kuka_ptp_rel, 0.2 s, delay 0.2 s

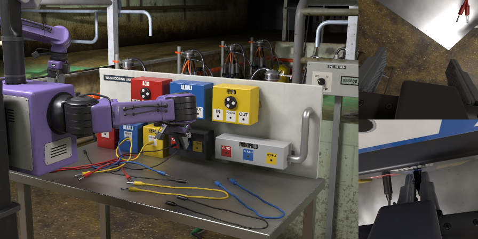R joints 93 47 78 93 -96 -69 73, 651 -227 82, 54 0 -84, 0 -100 0, 11. L joints 166 24 24 105 -4 -96 -6, 437 232 284, -6 13 -99, -91 -42 0, 94. Torso joints 669. Base. Camera -994 -1214 610, 83 51 -22, 52 -85 0

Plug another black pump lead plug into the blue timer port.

R: PTP_REL {A1 0.52, A2 0.81, A3 -0.21, A4 1.42, A5 -0.16, A6 -0.39, A7 0.72}
R: GRIP(0.0)
L: PTP_REL {A1 0.72, A2 0.24, A3 -0.07, A4 0.66, A5 -0.02, A6 0.03, A7 0.17}
SET_base({forward 0.4, left 0.0, turn_left 0.05})
